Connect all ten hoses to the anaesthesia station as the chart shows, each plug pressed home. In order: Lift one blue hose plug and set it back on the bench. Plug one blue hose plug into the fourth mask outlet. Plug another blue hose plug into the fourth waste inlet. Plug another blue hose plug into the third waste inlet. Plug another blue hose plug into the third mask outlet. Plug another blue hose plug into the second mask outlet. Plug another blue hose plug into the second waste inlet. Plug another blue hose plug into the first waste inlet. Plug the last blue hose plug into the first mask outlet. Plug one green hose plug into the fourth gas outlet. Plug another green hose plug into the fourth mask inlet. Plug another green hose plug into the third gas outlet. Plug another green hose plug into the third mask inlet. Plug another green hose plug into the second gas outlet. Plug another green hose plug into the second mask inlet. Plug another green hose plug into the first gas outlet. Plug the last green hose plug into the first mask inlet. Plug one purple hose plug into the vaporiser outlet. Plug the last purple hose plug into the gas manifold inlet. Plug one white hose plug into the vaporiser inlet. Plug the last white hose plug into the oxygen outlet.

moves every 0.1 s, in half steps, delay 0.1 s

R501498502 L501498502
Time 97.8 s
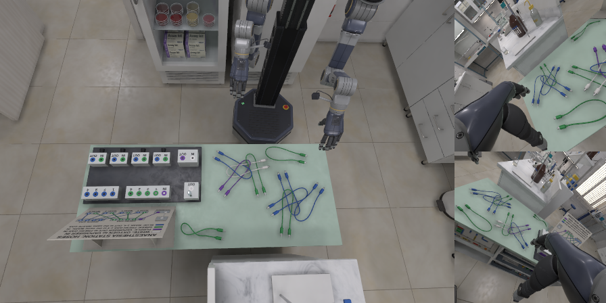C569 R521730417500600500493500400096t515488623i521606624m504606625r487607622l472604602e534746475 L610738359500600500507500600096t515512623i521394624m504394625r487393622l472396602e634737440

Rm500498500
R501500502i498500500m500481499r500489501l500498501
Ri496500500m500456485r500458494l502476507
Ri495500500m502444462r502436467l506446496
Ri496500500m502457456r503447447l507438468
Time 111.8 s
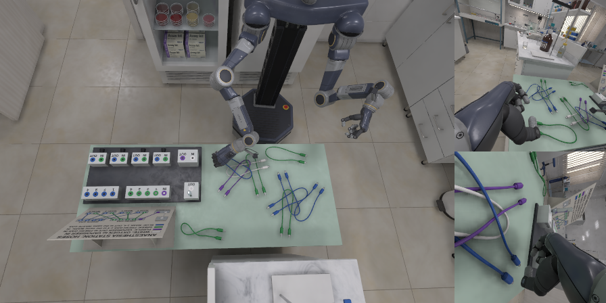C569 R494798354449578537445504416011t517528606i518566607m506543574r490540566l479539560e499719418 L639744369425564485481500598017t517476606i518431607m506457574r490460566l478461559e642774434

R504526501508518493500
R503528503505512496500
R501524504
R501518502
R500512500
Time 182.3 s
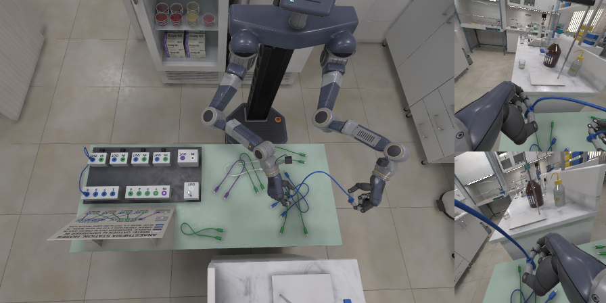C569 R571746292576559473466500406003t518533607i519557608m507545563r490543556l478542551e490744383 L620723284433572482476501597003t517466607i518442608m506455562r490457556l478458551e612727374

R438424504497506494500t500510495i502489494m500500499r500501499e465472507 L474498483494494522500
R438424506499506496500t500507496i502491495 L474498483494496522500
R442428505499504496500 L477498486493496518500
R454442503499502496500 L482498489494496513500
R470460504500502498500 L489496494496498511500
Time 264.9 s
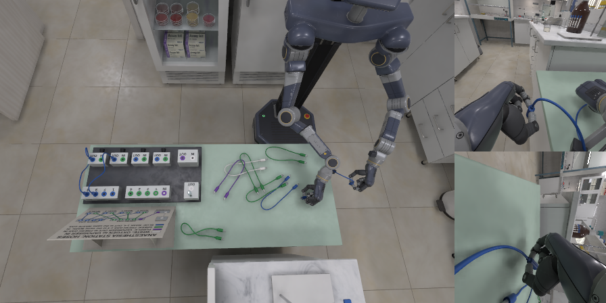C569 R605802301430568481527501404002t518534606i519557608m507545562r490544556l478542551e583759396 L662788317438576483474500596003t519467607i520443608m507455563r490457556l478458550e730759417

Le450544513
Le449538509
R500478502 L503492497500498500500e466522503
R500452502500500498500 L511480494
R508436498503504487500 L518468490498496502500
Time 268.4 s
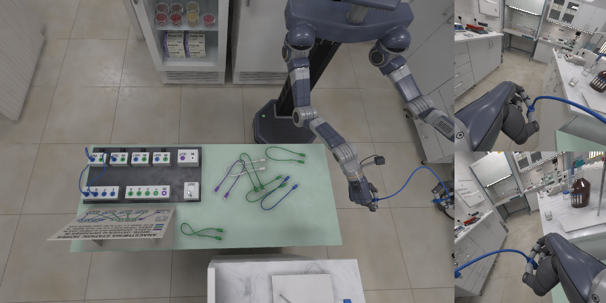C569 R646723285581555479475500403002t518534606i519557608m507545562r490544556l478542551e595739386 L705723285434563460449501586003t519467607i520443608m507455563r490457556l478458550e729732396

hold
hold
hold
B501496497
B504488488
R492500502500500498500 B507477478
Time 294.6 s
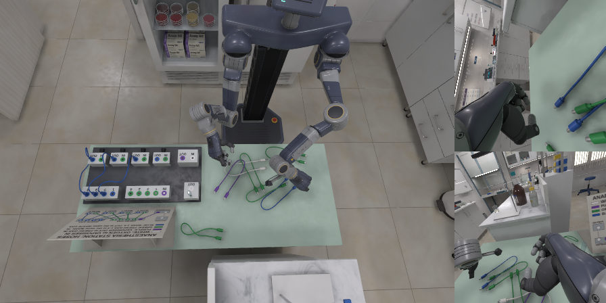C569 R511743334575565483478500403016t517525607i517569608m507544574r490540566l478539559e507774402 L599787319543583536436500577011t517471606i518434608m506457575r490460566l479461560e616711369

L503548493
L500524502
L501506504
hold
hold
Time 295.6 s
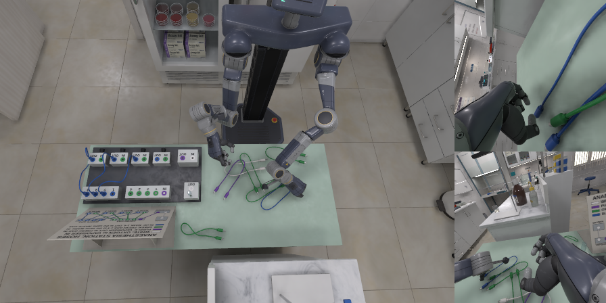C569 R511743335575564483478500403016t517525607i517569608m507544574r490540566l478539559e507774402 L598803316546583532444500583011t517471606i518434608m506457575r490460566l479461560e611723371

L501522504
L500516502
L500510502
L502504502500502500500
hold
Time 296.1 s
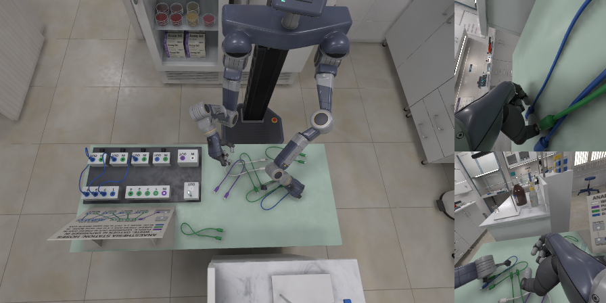C569 R511743335575564483478500403016t517525607i517569608m507544574r490540566l478539559e507774402 L598808316546583532444500583011t517471606i518434608m506457575r490460566l479461560e609727372

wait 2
L501498504t500495500i500505500
L499498504
L499498504i500505500
L499498506i501505500
Li501505500
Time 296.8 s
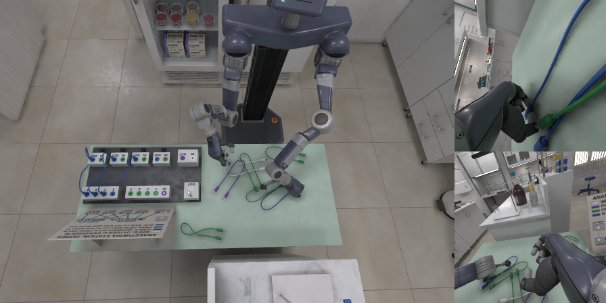C569 R511743335575564483478500403016t517525607i517569608m507544574r490540566l478539559e507774402 L598808316547583531444500583004t517467606i518439608m506457575r490460566l479461560e609727372

Lt500503500i500501499
L500500502t501496497i501505496m500500498r500500499l500500499
Lt502489494i502510493m500500497r500500497l500500497
L500492502t502484491i503514491l501500497
L502484502t501487493i502512494m500500497r500500497
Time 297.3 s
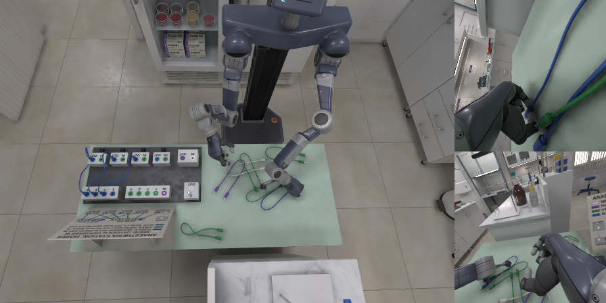C569 R511743335575564483478500403016t517525607i517569608m507544574r490540566l478539559e507774402 L597808317547583531444500583003t518467606i519442607m506457573r490460565l478461559e609727372

L502474502t500490495i501509496m500500497r500500497l501499498e507482496
L501470504t500493497i501507498m500500497l501500498e505476495
L502478502m500500497r500500497l500500498
Lm500500497r500500497l500500498
Lm500500497l500500498
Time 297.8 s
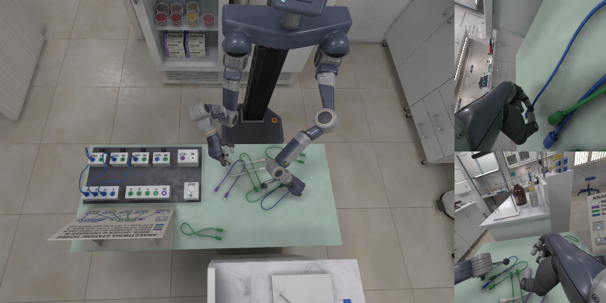C569 R511743335575564483478500403016t517525607i517569608m507544574r490540566l478539559e507774402 L597802317547583531444500583002t518467606i518442608m507457569r490460561l479460555e611723371

Lm500500497r500499497l500499498
L501494504
L498472502498500502500t501492496m500499498l500499498
R504500501 L500444500497500505500
R519510494 L512418498494504511500m500499498r499499499l500499499
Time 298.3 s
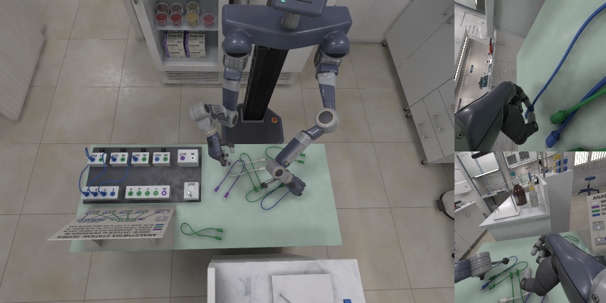C569 R511743335575564483478500403016t517525607i517569608m507544574r490540566l478539559e507774402 L597800317546583531444500583002t518467606i518442608m507456565r490459557l479459552e612721370

R536520487e508506511 L524400495488508521500e587420499
R553530481e524516528 L531396494483508526500t501491494i502509495m500499499e600414511
R564538475e529518535 L533398493484508530500t501489493i502511494r500498499e600426523
R568542472498502498500 L533398491484510532500t501487492i502512493e598434533
R568542472 L535400489484510532500t501485492i503514492e594444542
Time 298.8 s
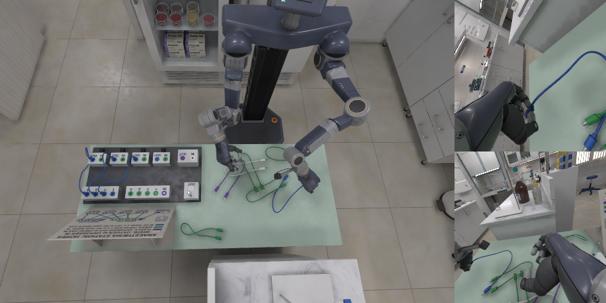C569 R522750330575564483478500402016t517525607i517569608m507544574r490540566l478539559e512777407 L602774314530594518450500587003t518466606i518442608m507455563r490458556l478458551e635701372

R566542473 L533402489484510532500t501484491i503515491e587454548
R566542473 L533402489484510532500t502483490i504516490
R566542473500502498500 L533402489484510532500t501487492i502512493
R566542473 L531402490486510531500t501486492i502513493e571508547
R564542473 L529410492488510531500t502485490i503514491e559522539
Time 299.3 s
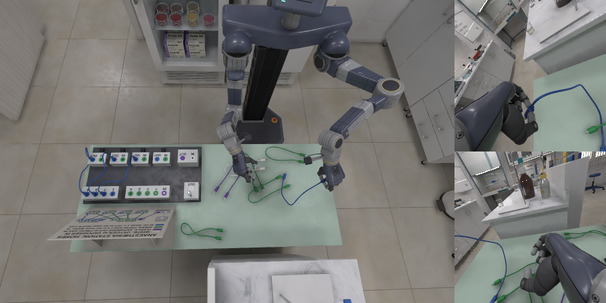C569 R541762321575564483477500403016t517525607i517569608m507544574r490540566l478539559e517781415 L610747310501600501459500591003t518466606i518442608m507455563r490457556l478458551e659689385

R564542473 L527420493489510527500t502483489i504516490e547534529
R564542471500502498500 L523432493491508524500t502485491i502514491
R566540471 L519444494492506522500t501489494i501510494m500500499l500500499
R564540473 L509454496t501492495i502508496
R564540473 L500464500e495502495
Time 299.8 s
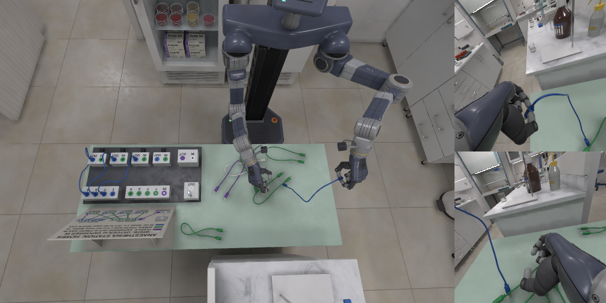C569 R559774312576563482477501403016t517525607i517569608m507544574r490540566l478539559e520781416 L616726307476597492467500594003t518466606i518442608m507455563r490457556l478458551e672695394

R564540473498500498500 L496474503e495508493
R564542473 L498484502t501493496i501507496m500500501e497510495
R564542473500502498500 L498500502
R560542476 L496514503
R548532484 L496524503
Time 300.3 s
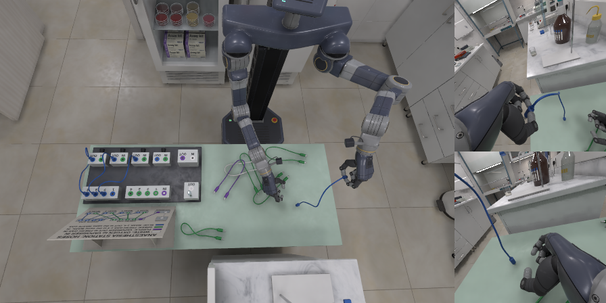C569 R578786304576562482477500403016t517525607i517569608m507544574r490540566l478539559e525779412 L617720307475596492467500594003t518466606i519442608m507455562r490456556l478458550e671696393

R531522492 L498524502
R514510497 L498514502
hold
hold
hold
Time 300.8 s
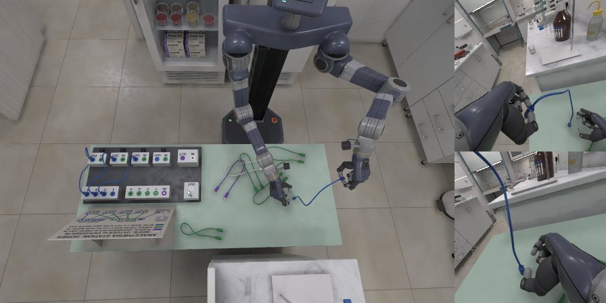C569 R586792302576562482476500403016t517525607i517569608m507544574r490540566l478539559e528777410 L617725306475596492467500594003t518466606i519442608m507455563r490456556l478458550e672699393

hold
hold
L496498503
R496498501
hold
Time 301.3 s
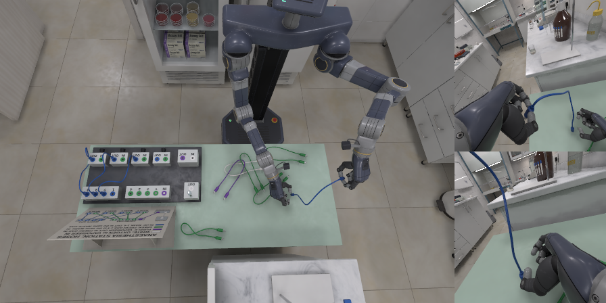C569 R585792301576562482476500403016t517525607i517569608m507544574r490540566l478539559e528777410 L617725307475596492467500594003t518466606i519442608m507455563r490456556l478458550e672698393

L496498503
hold
hold
hold
R499502504
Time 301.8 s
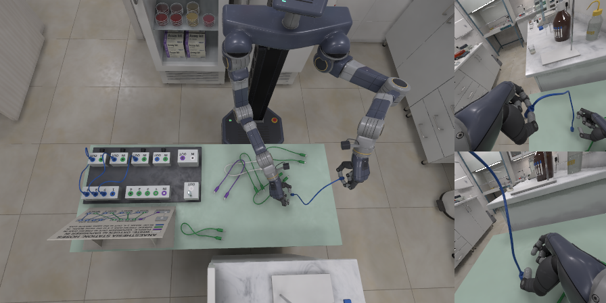C569 R585792301576562482476500403016t517525607i517569608m507544574r490540566l478539559e528777410 L616725307475596492467500594003t518466606i519442608m507455563r490456556l478458550e672698393

R504516511501500494500
R510532518502500489500
R522540518504500491500
R533536512504500491500
R529524504
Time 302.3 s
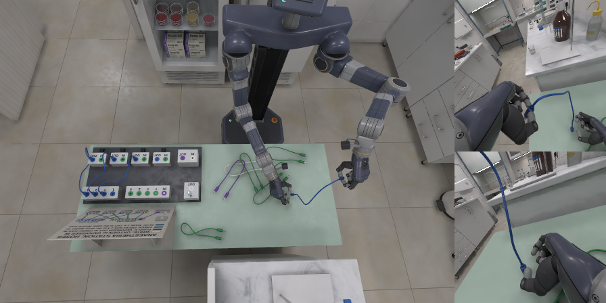C569 R588798304580558483476503403016t517525607i517569608m507544574r490540566l478539559e527778412 L616725307475596492467500594003t518466606i519442608m507455563r490456556l478458550e672698393

R520510500
R508500500
hold
hold
hold
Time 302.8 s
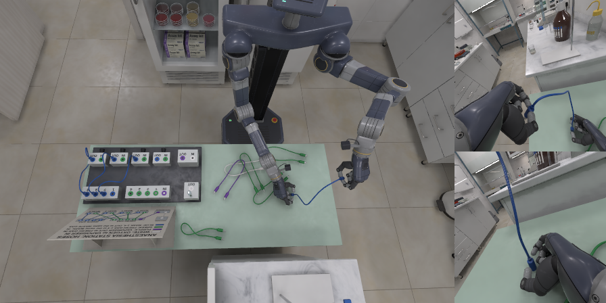C569 R593801304581556483477505403016t517525607i517569608m507544574r490540566l478539559e529778412 L616725307475596492467500594003t518466606i519442608m507455563r490456556l478458550e672698393

Rt500505500i500495500
R496498503
Ri500495500
Ri501495500
Rt500501500i501495500
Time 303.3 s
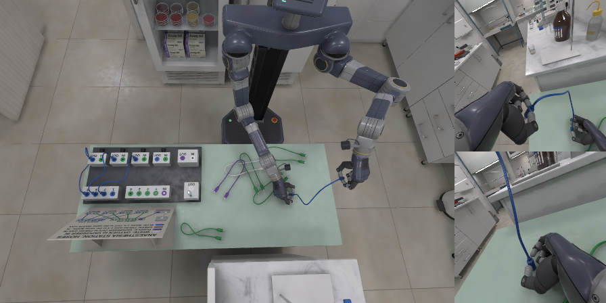C569 R593801304581556483476505403010t517529607i517565608m507544574r490540566l478539559e528778412 L616725307475596492467500594003t518466606i519442608m507455563r490456556l478458550e672698393

Rt500501500i501495500
Rt500503500i500495500
Rt500503500i500495500
Rt500500499i500499500
Rt501502498i501497498
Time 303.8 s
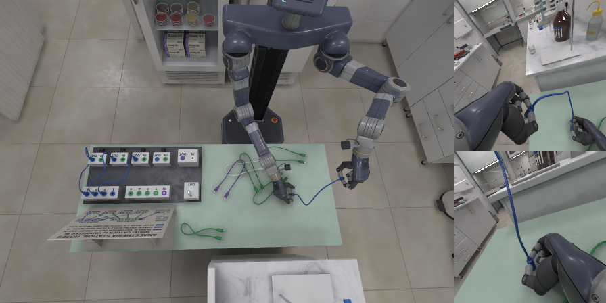C569 R593801304581556483476505403004t517532607i518559609m507544574r490540566l478539559e528778412 L616725307475596492467500594003t518466606i519442608m507455563r490456556l478458550e672698393

Rt501506497i501494496m500500497r500500497l501500497
Rt501508496i501492495
Rm500500497r500500497
Rt501508496i502491495m500500497r500500497l501500498
R498494502t501510495i502489494m500500497l501500498 L498498500498500502500
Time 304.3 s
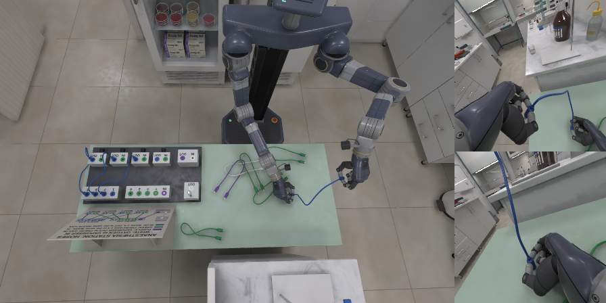C569 R593801304581556483476505403003t518533606i518558608m507544571r490540563l479539557e528778412 L616725307475596492467500594003t518466606i519442608m507455563r490456556l478458550e672698393

R495474503t501515492i503484490m500500497r500500497l500500498 L495498493497500507500
R491452506t501516492m500500497r500500497l500500498 L493498483495500513500
R474434515498502500500t502517491i504483489m500500497l500500498 L489498474492502520500
R458424525498504500500m500500497r500501497l500501498 L486498468491502524500
R447422531498506498500 L483496467491502526500
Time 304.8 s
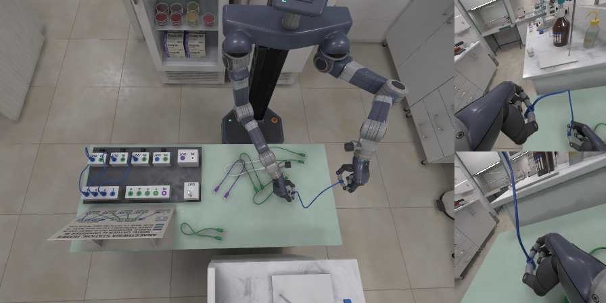C569 R590792306581556482476504403002t517534606i519558608m507544566r490540559l479539554e528779413 L615725302465593488468500595003t518466606i519442608m507455563r490456556l478458550e672702392

R443424532498506498500m500501498l500501499 L485496464491502526500e492530491
R441428532498506500500 L487498464491500524500
R442428534500506500500m500501498r500501499l500501499 L487498464489500525500t501492495i501508496l500500501
R442426534498506498500 L485496466489502527500t501493496i501507497
R442428534498506498500 L485496466491502526500t501492495i501508496
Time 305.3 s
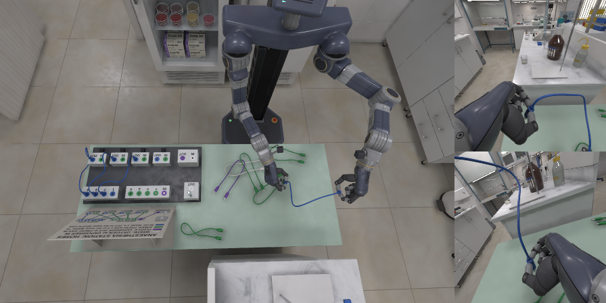C569 R575771314579556476469502405003t518533607i518558608m507545563r490541557l478541552e525782418 L610724292444581482469500595003t518466606i519442608m507455563r490456556l478458550e670711390

R441428532498506500500i504483489r499501499l500501499 L485496464491500526500t501493496i501507497
R441426532498506500500 L483498465491502526500l501500500
R442426534498506500500 L485498466491502526500
R445430533498506500500 L486496468491500524500e479524488
R454444525 L489496474492500520500
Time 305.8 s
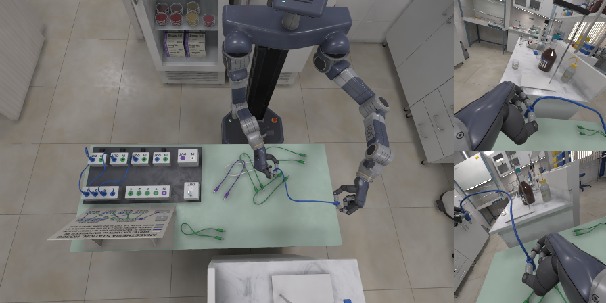C569 R559751323578555469463500407003t518533607i518558608m507545563r490542556l478542551e523781417 L605723281425562478471500596003t518466606i518442608m507455563r490456556l478458551e665721386

R469460518500502500500 L491498484495500513500
R484480509 L496500493497500507500
hold
hold
hold
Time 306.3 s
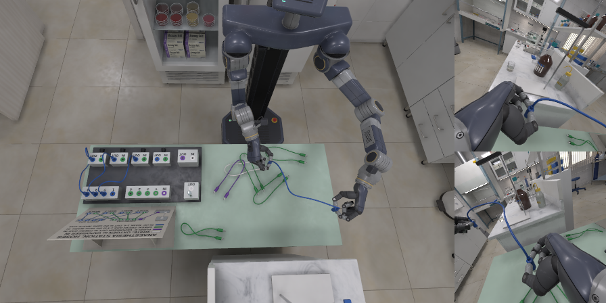C569 R552742327577555467461500408003t518533607i518558608m507545563r490542556l478542551e523779413 L604723276418553476472500596003t518466606i518442608m507455563r490456556l478458551e662724385

hold
hold
B500499499
B501493491
B503482477
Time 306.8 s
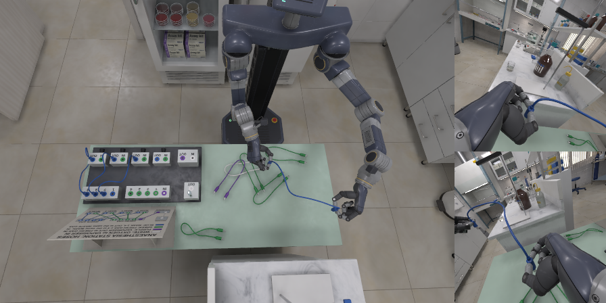C569 R552742327577555467460500408003t518533607i518558608m507545563r490542556l478542551e523779413 L603723276418552476472500596003t518466606i518442608m507455563r490456556l478458551e662724384

R492500502500500498500 B505470461
B506459448
B507451439
B507448435
Rt501517490r500501500 B506449434
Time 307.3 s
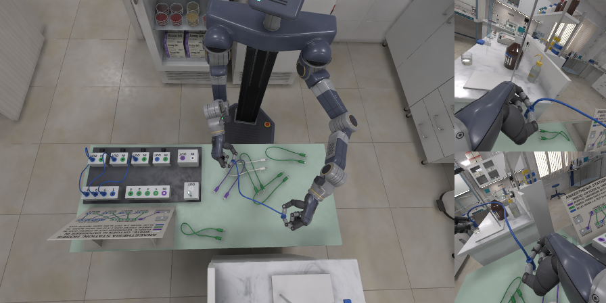C569 R506743328570555453444500417003t518533607i518558608m507545563r490542556l478542551e498780418 L546723270416553491490500600003t518466606i518442608m507455563r490456556l478458551e629724367

B506452438
B505458446
B504468458
B503480473
B502491488
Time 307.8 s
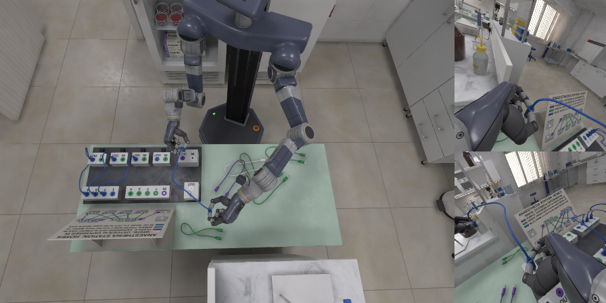C569 R456743342559554440429500430003t518533607i518558608m507545563r490543556l478542551e465780431 L484723276416553509510500599003t518466606i518442608m507455563r490456556l478458551e583724353

B504493490
B510484478
B517472461
Lt501492496i501508496 B522462447
B525454438
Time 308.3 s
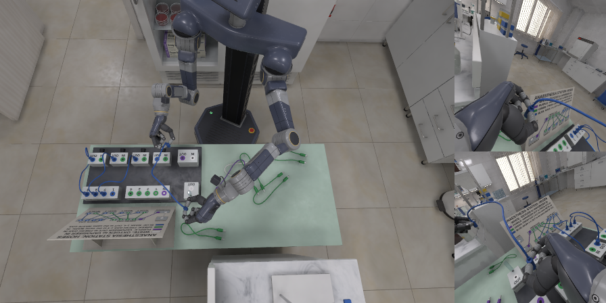C569 R436742346552555435422500437003t518533607i518558608m507545563r490543556l478542551e453779435 L458722278416552517520500598003t518466606i518442608m507455563r490456556l478458551e563724347

Lt501493496i501507496 B526451434
B526452434
B524455438
B520461447
B516471459
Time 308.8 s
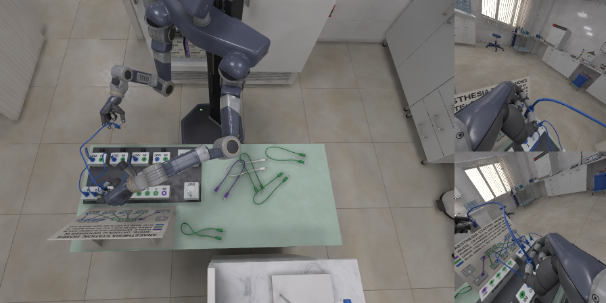C569 R380743369535555424409500458003t518533607i518558608m507545563r490543556l478542551e419780451 L384723297423553537543500590003t518466606i518442608m507455563r490456556l478458551e505724338

B510482474
hold
Lt501492496i501508496
Lt501493496i501507496
hold
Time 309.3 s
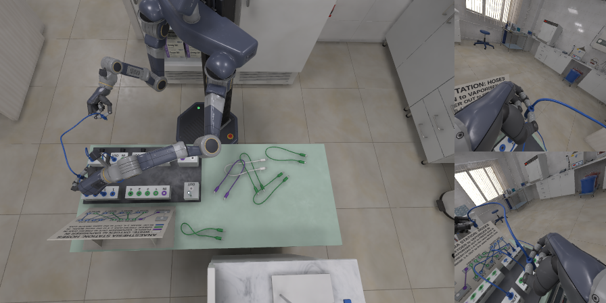C569 R368742377530555422407500464003t518533607i518558608m507545563r490543556l478542551e409780458 L368722305426553541549501587003t518466606i518442608m507455563r490456556l478458551e485724339

hold
hold
Rt501516491i504482488
hold
hold
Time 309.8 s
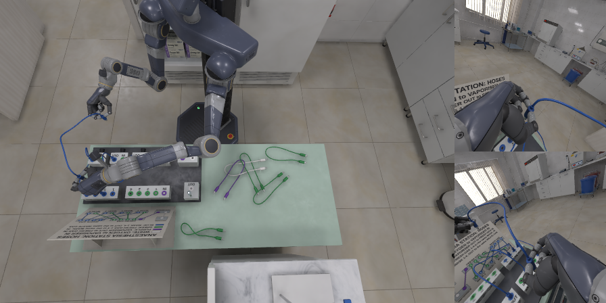C569 R367742377530555422407500464003t517533607i518558609m507545563r490543556l478542551e409779458 L367723305426553541549500587003t518466606i518442608m507455563r490456556l478458551e485724339

hold
hold
hold
hold
hold
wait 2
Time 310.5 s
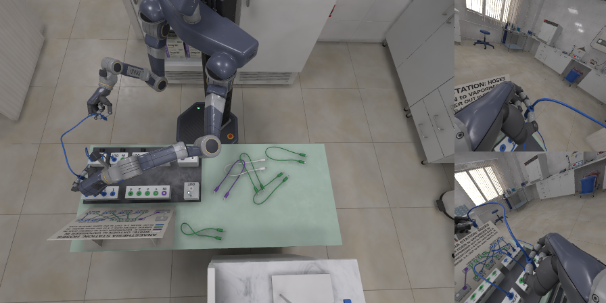C569 R367742377530555422407500464003t517533607i518558609m507545563r490543556l478542551e409779458 L367723305426553541549500587003t518466606i518442608m507455563r490456556l478458551e485724339

R493512496 L501526503
R486526489 L502556501
R480538482 L503582499
R475544479 L502596497e505550515
R472548477 L502604497
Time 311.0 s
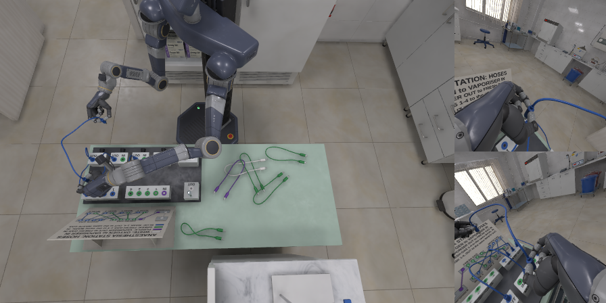C569 R365748374531555422407500464003t517533607i518558609m507545563r490543556l478542551e410780460 L367734305426553541549500587003t518466606i518442608m507455563r490456556l478458551e486731341

R472546477 L504604498500498500500t501492496i502508496
R474546478 L503604499t501491495i502510495
R474548478 L503602499498498499500t501489494i502511494e489546524
R474548478 L502604501t501487493i502513493e486540525
R475546479 L502600501t502485492i503514492e481538526
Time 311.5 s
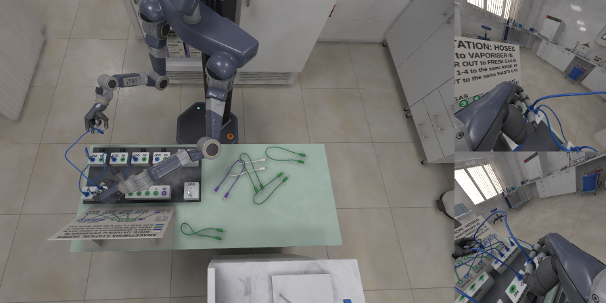C569 R357761367531555422407500464003t517533607i518558609m507545563r490543556l478542551e410781462 L368763304425553541548500588003t518466606i518442608m507455563r490456556l478458551e486746347

R480536482 L502578501t501486493
R488522490 L502552501t501484491i503516490
R495510497 L501524503t502483490i504517489
L502506504t501487493i503514492
Lt501491496i501510495m500500499
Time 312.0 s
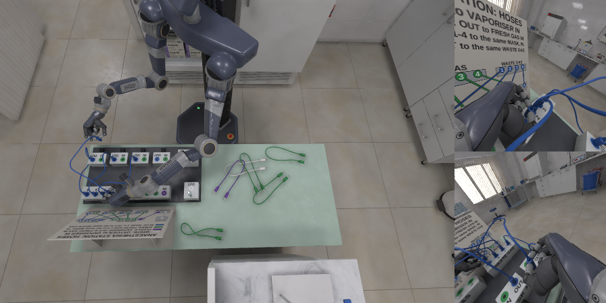C569 R352770363531555422407500464003t517533607i518558609m507545563r490543556l478542551e410781462 L368783303425553540548500588003t518466606i519442608m507455563r490456556l478458551e482753352

Lt501492496i502509495
hold
hold
L501496503
R502498501 L502494501
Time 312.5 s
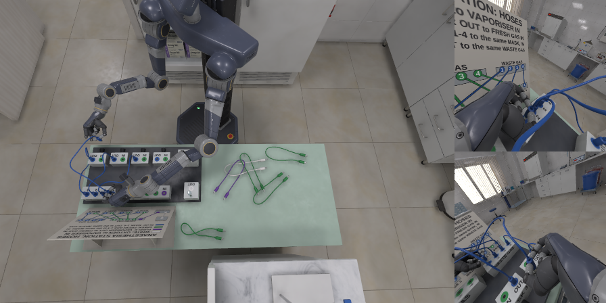C569 R352770363530555422407500464003t517533607i518558609m507545563r490543556l478542551e410781462 L368783303425553540548500588003t518467607i519442608m507455562r490456556l478458551e482753352

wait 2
L501498503
hold
L501502503
L501512503503502499500
L501516503
